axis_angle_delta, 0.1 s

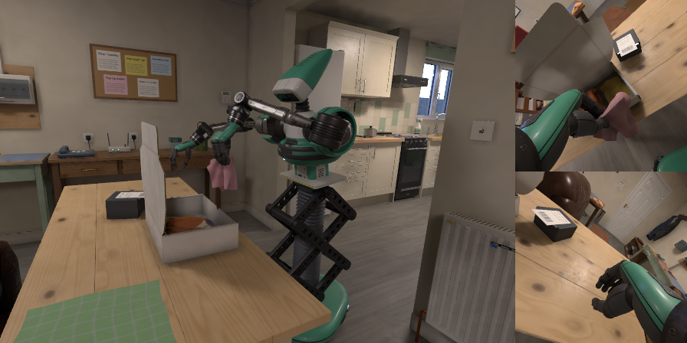R 537 -316 931, 17 -1 -99, 98 -7 17, 19, tips 15 30 124, 21 64 125, 4 64 125, -13 64 122, -28 66 109. L 476 113 1026, -18 1 -98, -98 0 18, 0, tips 18 -43 125, 22 -56 127, 6 -53 127, -13 -47 122, -28 -49 109. Base. Camera 860 1056 1205, -47 -86 -21, -88 48 3

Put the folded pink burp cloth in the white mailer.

right position: 0.0 0.0 0.0; gripper: 1.9; thumb: 0.0 -0.1 0.0; index: 0.0 0.0 0.0; middle: 0.0 0.0 0.0; ring: 0.0 0.0 0.0; little: 0.0 0.0 0.0
left position: 0.0 0.0 0.0; thumb: 0.3 -4.0 -2.2; index: -0.3 2.5 -1.2; middle: -0.1 1.3 -0.7; ring: 0.0 0.0 0.0; little: 0.0 0.0 0.0
base: 0.0 0.0 0.0
